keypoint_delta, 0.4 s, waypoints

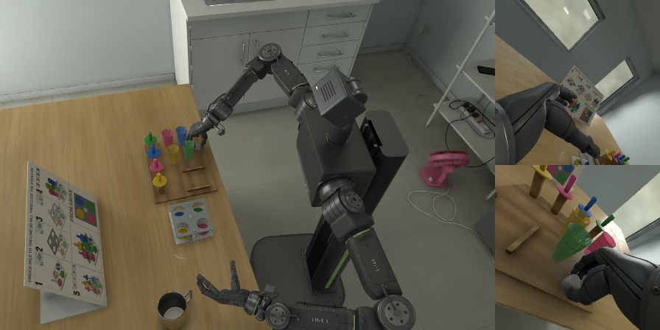R -111 1227 1110, 0 100 0, -99 0 -13, 22, tips 13 21 104, 20 56 105, 5 57 105, -8 34 56, -18 33 50. L -5 1030 466, -46 0 89, 89 0 46, 81, tips 13 10 103, 18 -89 104, 3 -90 105, -11 -90 102, -24 -88 86. Base. Camera 1260, 6 77 63, 100 -8 0

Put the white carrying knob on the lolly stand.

R500500500482500498517499502t500501500i500498500m500496500r500500500l500500500 L500500500 B500500500
